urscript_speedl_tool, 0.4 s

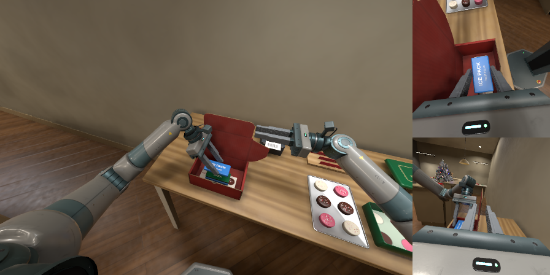R 198 391 435, -94 3 34, 34 0 94, 27. L 49 554 394, 54 82 -20, -34 -1 -94, 56. Base. Camera 666, 0 70 72, 100 0 0

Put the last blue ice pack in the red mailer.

speedl(in_tool([0.002, 0.000, 0.052, 0.00, 0.00, 0.01]), a=5) # right
rq_move(214) # right
speedl(in_tool([-0.028, -0.002, 0.060, 0.00, 0.00, 0.00]), a=5) # left
rq_move(146) # left
set_base([0.000, 0.000, 0.000])
